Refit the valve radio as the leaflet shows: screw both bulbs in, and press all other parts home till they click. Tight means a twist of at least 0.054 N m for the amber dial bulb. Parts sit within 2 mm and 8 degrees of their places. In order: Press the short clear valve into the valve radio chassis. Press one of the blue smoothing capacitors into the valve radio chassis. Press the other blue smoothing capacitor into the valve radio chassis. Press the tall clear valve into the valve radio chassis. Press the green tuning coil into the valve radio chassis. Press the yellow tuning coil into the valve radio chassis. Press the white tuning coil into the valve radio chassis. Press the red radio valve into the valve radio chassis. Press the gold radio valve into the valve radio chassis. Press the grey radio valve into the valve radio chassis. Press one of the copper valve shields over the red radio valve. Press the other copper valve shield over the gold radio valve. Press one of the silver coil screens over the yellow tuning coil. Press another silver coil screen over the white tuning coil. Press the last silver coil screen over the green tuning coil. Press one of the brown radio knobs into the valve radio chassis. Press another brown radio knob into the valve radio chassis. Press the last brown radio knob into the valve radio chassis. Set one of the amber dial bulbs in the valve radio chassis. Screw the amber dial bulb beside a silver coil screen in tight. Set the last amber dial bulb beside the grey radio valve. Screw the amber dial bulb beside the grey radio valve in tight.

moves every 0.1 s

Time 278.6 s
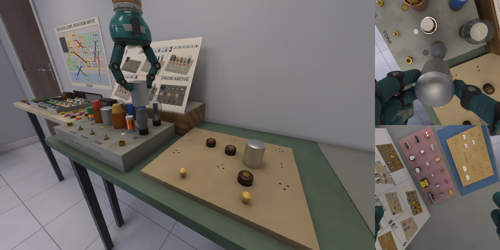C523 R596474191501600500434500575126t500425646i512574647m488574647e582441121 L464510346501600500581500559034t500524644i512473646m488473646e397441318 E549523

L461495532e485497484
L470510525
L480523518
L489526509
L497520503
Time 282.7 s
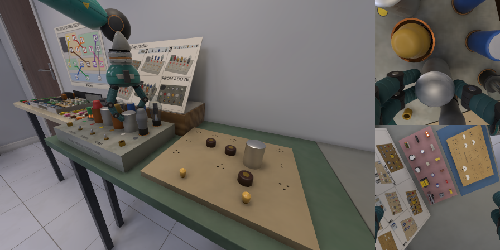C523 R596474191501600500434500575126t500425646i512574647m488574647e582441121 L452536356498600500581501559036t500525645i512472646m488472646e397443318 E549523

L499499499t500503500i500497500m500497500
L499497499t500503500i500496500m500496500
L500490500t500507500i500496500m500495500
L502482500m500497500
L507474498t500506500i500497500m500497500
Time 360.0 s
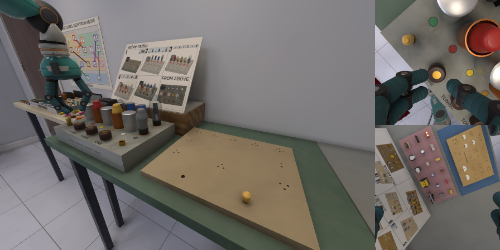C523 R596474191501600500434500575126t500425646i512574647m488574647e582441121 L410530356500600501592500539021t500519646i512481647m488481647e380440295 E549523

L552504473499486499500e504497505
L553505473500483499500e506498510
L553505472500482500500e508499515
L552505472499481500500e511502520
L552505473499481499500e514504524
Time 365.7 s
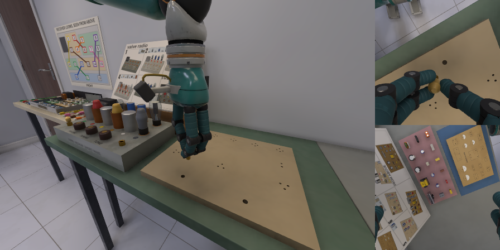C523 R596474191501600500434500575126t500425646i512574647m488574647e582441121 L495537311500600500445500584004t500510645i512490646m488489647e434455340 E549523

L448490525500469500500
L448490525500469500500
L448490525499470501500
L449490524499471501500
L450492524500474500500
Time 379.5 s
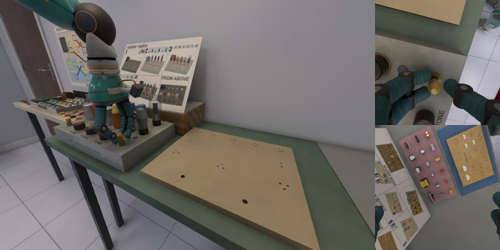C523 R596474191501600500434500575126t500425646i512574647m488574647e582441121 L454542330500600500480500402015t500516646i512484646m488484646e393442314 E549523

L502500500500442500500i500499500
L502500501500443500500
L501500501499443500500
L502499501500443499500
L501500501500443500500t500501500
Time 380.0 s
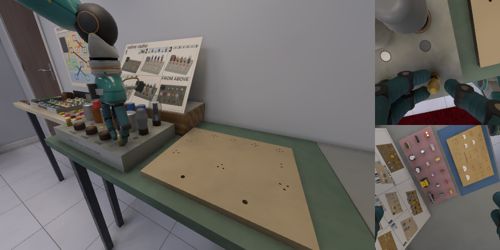C523 R596475191501600500434500575126t500425646i512574647m488574647e582441121 L455542330500600500570500429016t500517646i512483646m488484646e393443315 E549523

L501500501500443500500
L501500502500443499500e499503500
L500500502500443499500
L500500503499443500500
L499500502499443500500
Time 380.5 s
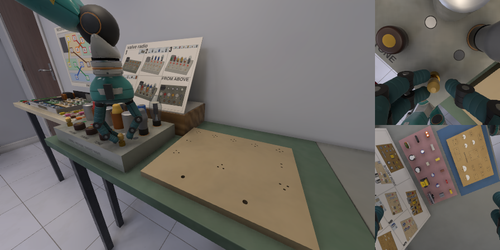C523 R596474191501600500434500575126t500425646i512574647m488574647e582441121 L455542331500600500596500529017t500518646i512483646m488484646e394443315 E549523

L499500501500444500500
L499500501500444499500
L498500501500443499500
L498500501500443500500e499502499
L499500500499443500500
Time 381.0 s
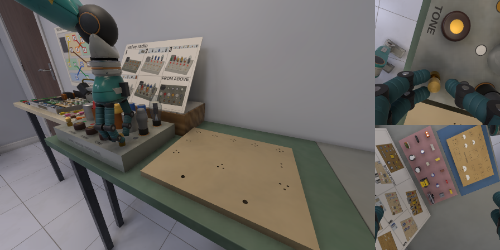C523 R596474191501600500434500575126t500425646i512574647m488574647e582441121 L454541332500600500509500600017t500518646i512483646m488484646e393443315 E549523

L498500500499444499500
L498500500500444500500
L498500499500443500500
L499500498500443500500e498502499
L499500499500445499500
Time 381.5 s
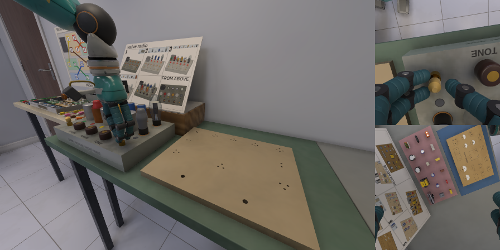C523 R596474191501600500434500575126t500425646i512574647m488574647e582441121 L454541332500600501417499555017t500518646i512483646m488484646e393443314 E549523

L499500499499454499500
L499500499499466500500
L500500499500481500500
L500500500500494500500
L500500500
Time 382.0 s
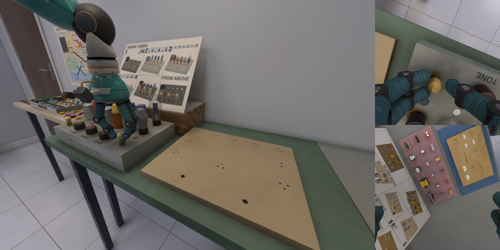C523 R596474191501600500434500575126t500425646i512574647m488574647e582441121 L453541331500600500401500516017t500518646i512483646m488484646e392443314 E549523

hold
Lt500496500i500503500m500504500
L500500500500501500500t500495500i500504500
L500500500500502500500t500495500m500504500
L500500501500503500500t500495500i500504500m500505500
L500500501500503500500t500495500i500504500
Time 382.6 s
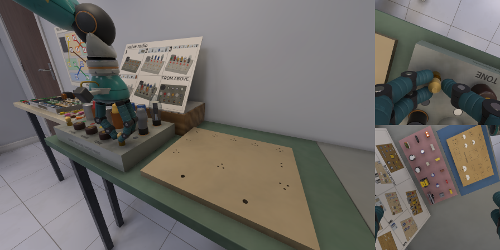C523 R596474191501600500434500575126t500425646i512574647m488574647e582441121 L453541331500600500402500519008t500513646i512487646m488488647e392443314 E549523

L500500500500503500500t500495500i500504500m500505500
L500500500500504500500t500497498i500502499m500502499
L500501500500514500500t500492496i500505497m500505497
L500501501500527500500t500488493i500508496m500509495
L501500501501541500500t500490495i500507497m500507497
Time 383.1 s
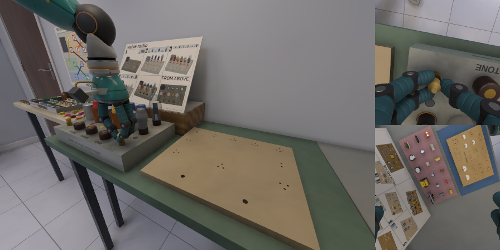C523 R596474191501600500434500575126t500425646i512574647m488574647e582441121 L453541331500600500406500535004t500511645i512489646m488489646e393442314 E549523

L501500501501551500500t500492496i500506498m500506498
L502500501500555501500t500492497e500503502
L502500501500556501500t500490496i500507498m500508497
L502500501500557500500t500489495i500508497m500509497
L502500500501557500500t500488495
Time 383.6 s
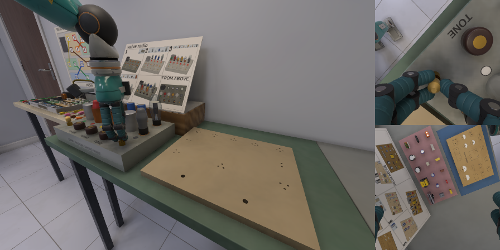C523 R596474191501600500434500575126t500425646i512574647m488574647e582441121 L454542332500600500489500599003t500510645i512489646m488490646e393443315 E549523

L502500500501556500500i500509497
L502500499500557500500
L502500499500557501500
L502500499501556500500e499503501
L501500498501556500500
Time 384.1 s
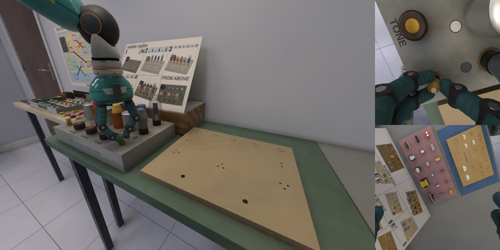C523 R596474191501600500434500575126t500425646i512574647m488574647e582441121 L455542332500600500575500566003t500510645i512489646m488490646e394443315 E549523

L501500498501556500500
L501500498500557501500
L500500498500557501500
L500500499500556500500
L499500499500556500500
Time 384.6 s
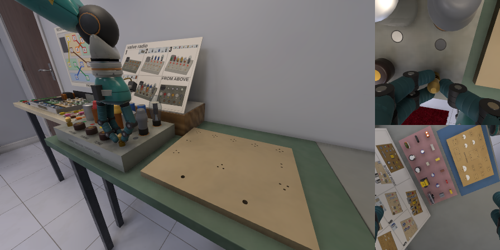C523 R596475191501600500434500575126t500425646i512574647m488574647e582441121 L455542331500600500594500465003t500509645i512489646m488490646e394443315 E549523

L499500499501556500500
L499500499501556500500e496502497
L499500500500556500500
L499500500500557500500
L498500500500557500500
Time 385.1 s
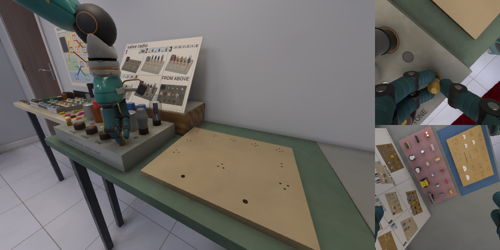C523 R596474191501600500434500575126t500425646i512574647m488574647e582441121 L454542330500600500503500400003t500510645i512489646m488490646e393443314 E549523

L499500501500556500500
L499500501500557501500
L499500501501555500500
L499500501500546500500
L500500501500534500500e499503500
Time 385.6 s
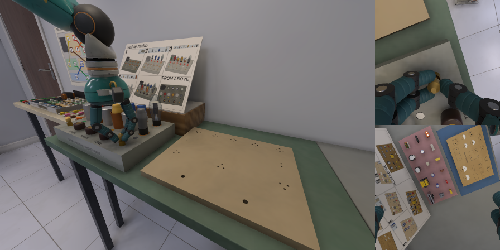C523 R596474191501600500434500575126t500425646i512574647m488574647e582441121 L453542331500600500418500443003t500510645i512489646m488490646e393442314 E549523

L500500501500519500500
hold
hold
Lt500491496i500506497m500507497
L501500500500498500500t500497499i500502499m500502499
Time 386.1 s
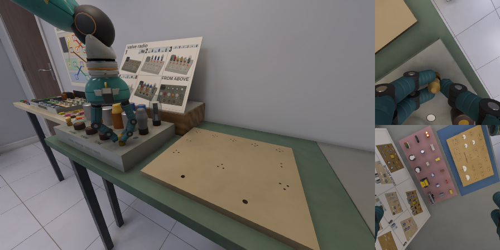C523 R596474191501600500434500575126t500425646i512574647m488574647e582441121 L453542331500600500409500458003t500510645i512489646m488490646e392443314 E549523

Lt500501500i500499500m500499500
L500500500500496500500t500502500i500498500m500498500
L500500499500486500500t500503500i500496500m500497500
L501500499500474500500t500504500i500495500m500495500
L501500499500461500500t500506500i500494500m500495500
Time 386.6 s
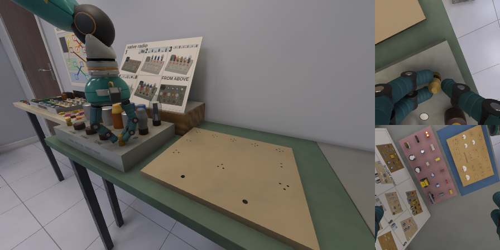C523 R596474191501600500434500575126t500425646i512574647m488574647e582441121 L453542331500600500421500439010t500514646i512486646m488487647e393443314 E549523

L501500499499451500500t500504500i500497501
L501500499499447500500
L502500499500446500500
L502500499500446500500i500501500e499503501
L501500500500447499500
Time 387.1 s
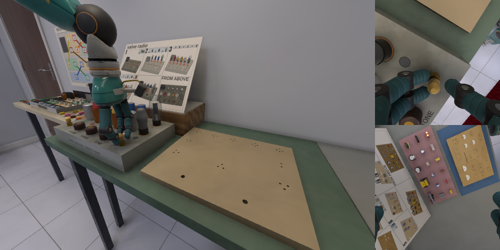C523 R596474191501600500434500575126t500425646i512574647m488574647e582441121 L454542330500600500497500400017t500517646i512483647m488483647e393443315 E549523

L501500501500446499500
L501500501499446500500
L502500502500446500500
L501500502500446500500
L501500501500447499500
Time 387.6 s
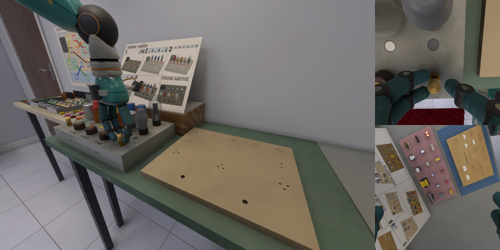C523 R596474191501600500434500575126t500425646i512574647m488574647e582441121 L455542331500600500589500454017t500517646i512483647m488483647e394443315 E549523

L501500502500446499500
L500500502499446500500e498503500
L500500502499446500500
L499500502500446500500
L498500501500446500500
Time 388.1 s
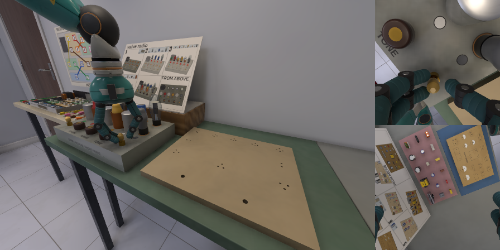C523 R596474191501600500434500575126t500425646i512574647m488574647e582441121 L455542332500600500585500553017t500517646i512483647m488483647e394443315 E549523

L499500501500447500500
L499500501500446499500
L498500500500446499500
L498500500499446500500
L499500500499446500500e498502500
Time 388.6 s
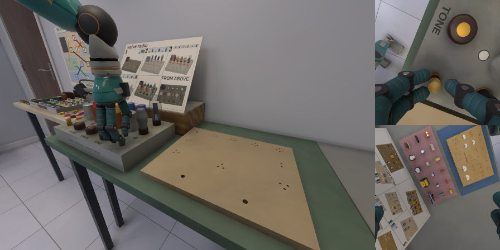C523 R596474191501600500434500575126t500425646i512574647m488574647e582441121 L454542332500600500510500600017t500517646i512483647m488483647e393442315 E549523

L499500500500448500500
L499500500500456500500
L498501499500467500500
L499500499500482499500
hold
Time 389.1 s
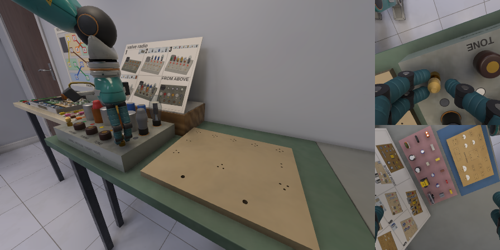C523 R596474191501600500434500575126t500425646i512574647m488574647e582441121 L453542332500600500435500576017t500517646i512483647m488483647e393443314 E549523

L500500500
hold
Lt500495500i500505500m500504500
L500500501500501500500t500494500i500506500m500505500
L500500501500502500500m500505500
L501500500500503500500t500494500i500501500m500505500
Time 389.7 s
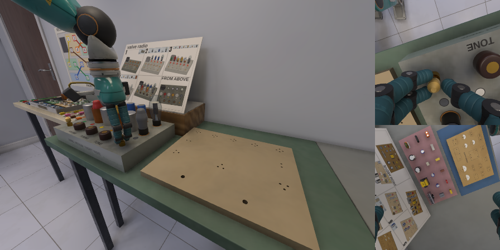C523 R596474191501600500434500575126t500425646i512574647m488574647e582441121 L453542332500600500435500576008t500512646i512487647m488487647e393443314 E549523

L500500500500503500500t500494500m500505500
L500500500500503500500t500499500m500505500
L500500500500505500500t500496498i500505498m500503499
L501500500500515501500t500490495i500511496m500508496
L501501501500528501500t500486493i500513495m500510495
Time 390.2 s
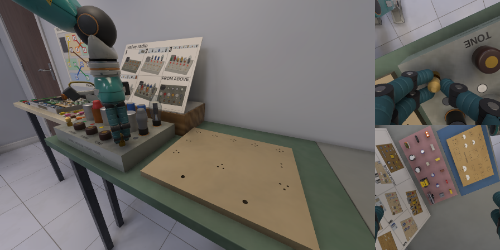C523 R596474191501600500434500575126t500425646i512574647m488574647e582441121 L454542332500600500446500584005t500511646i512488647m488490647e393443315 E549523

L501500501500542500500
L502500501501553500500t500487494
L502500500501557500500t500486493i500512495m500509496e499502500
L502500500500557500500t500485492i500513494m500511495
L502500500500558500500t500483491i500515494m500512494
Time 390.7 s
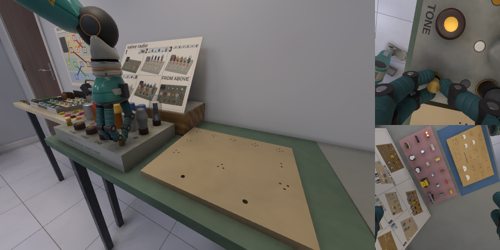C523 R596474191501600500434500575126t500425646i512574647m488574647e582441121 L455542332500600500538500592002t500509645i512488647m488491646e394443315 E549523

L501499499501558500500t500482491m500513494
L501499499501557500500
L501500499501557501500
L500500499501558501500e499502500
L500499499500558500500
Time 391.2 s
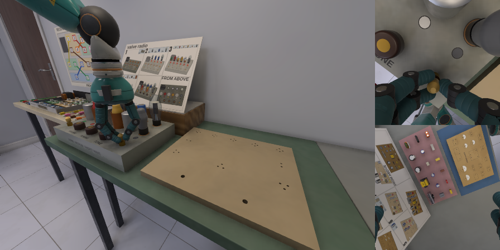C523 R596474191501600500434500575126t500425646i512574647m488574647e582441121 L455542331500600500598500519002t500509645i512489647m488491646e394443316 E549523

L500499499500556500500
L499500499501551500500
L499499500501542500500
L499499501500532500500
L500500500500499500500i500516493m500508496
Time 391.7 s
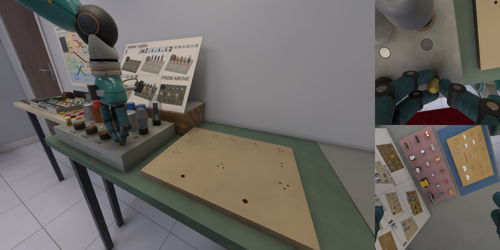C523 R596474191501600500434500575126t500425646i512574647m488574647e582441121 L455542330500600500574500433000t500508645i512488647m488495645e394443315 E549523

hold
L500500501500494500500
Li500515493m500509495
hold
Lt500485492i500514494m500508496
Lt500493497i500506498m500504498
L500501501t500501500i500499500m500499500
Lt500502500i500498500m500498500
L499500501t500503500i500497500m500497500
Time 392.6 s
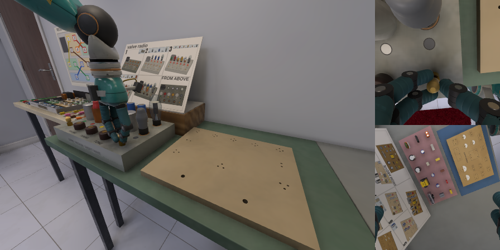C523 R596474191501600500434500575126t500425646i512574647m488574647e582441121 L455542330500600500579500439002t500510645i512487647m488494645e394443315 E549523

Lt500503500i500496500m500496500
L500499501t500509500i500492500m500489501
L501493501t500509500i500492500m500486502
L501486500t500503500i500499500m500489502
L501475498t500507500i500495500m500489501
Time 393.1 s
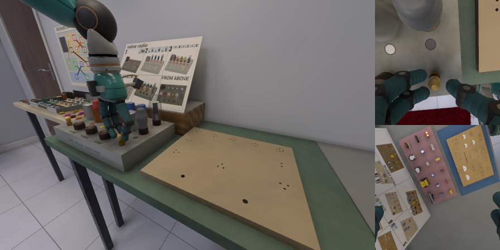C523 R596474191501600500434500575126t500425646i512574647m488574647e582441121 L455540331500600500579500439020t500519645i512479647m488483646e393442314 E549523

L501463496t500512500i500490499m500487500
L504455490i500490500
L507452482m500493500e489500486
L509454480i500497500
L508459481
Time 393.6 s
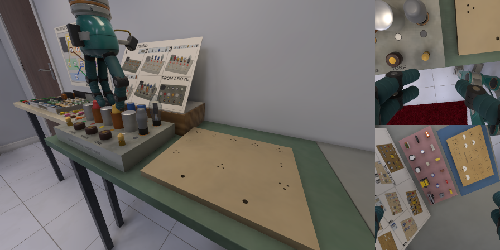C523 R596474191501600500434500575126t500425646i512574647m488574647e582441121 L457518325500600501579500439043t500531645i512471647m488470646e387440306 E549523

L507469485t500501500
L505479489
L503488494
hold
hold
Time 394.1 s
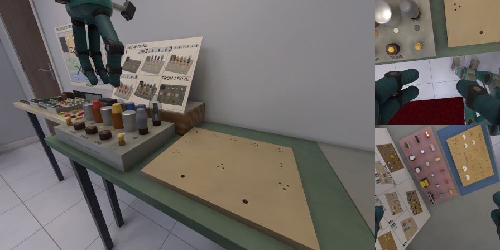C523 R596474191501600500434500575126t500425646i512574647m488574647e582441121 L460505319500600500579500439045t500532645i512470647m488470647e386440305 E549523

hold
hold
hold
hold
hold
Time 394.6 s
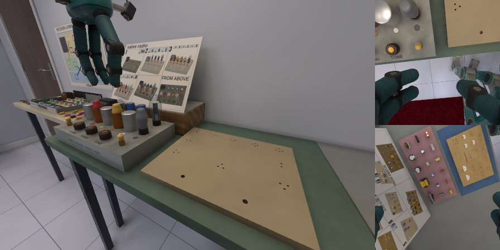C523 R596474191501600500434500575126t500425646i512574647m488574647e582441121 L460505319500600500579500439045t500532645i512470647m488470647e387440305 E549523

hold
hold
hold
hold
hold
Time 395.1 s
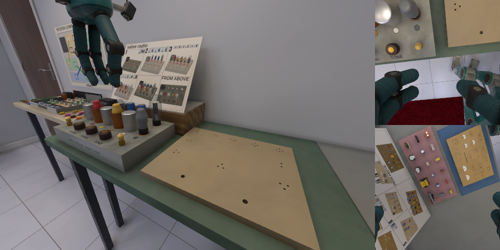C523 R596474191501600500434500575126t500425646i512574647m488574647e582441121 L460505319500600500579500439045t500532645i512470647m488470647e387440305 E549523

done
